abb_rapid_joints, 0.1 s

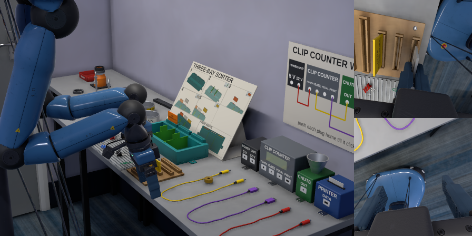R joints 6 -27 137 1 -98 -6, 303 -235 139, 21 0 -98, 0 -100 0, 94. L joints -24 -7 111 0 -103 -54, 363 87 76, 1 0 -100, -98 -19 -1, 6. Torso joints 761. Base. Camera -109 -1547 851, 33 88 -35, 94 -35 0
T_ROB_R: MoveAbsJ [6.4,-27.4,137.0,1.3,-97.7,-6.1], vmax, fine, tool0;
T_ROB_R: g_MoveTo 94.0;
T_ROB_L: MoveAbsJ [-24.5,-7.0,110.7,-0.1,-103.3,-54.4], vmax, fine, tool0;
T_ROB_L: g_MoveTo 6.4;
Set_torso [760.6];
Set_base [0.0,0.0,0.0];

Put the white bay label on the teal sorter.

T_ROB_R: MoveAbsJ [6.3,-27.3,136.9,1.3,-97.8,-6.1], vmax, fine, tool0;
T_ROB_L: MoveAbsJ [-23.2,-5.4,115.1,-0.1,-109.5,-55.7], vmax, fine, tool0;
T_ROB_L: g_MoveTo 0.4;
Set_base [0.1,-0.1,0.0];
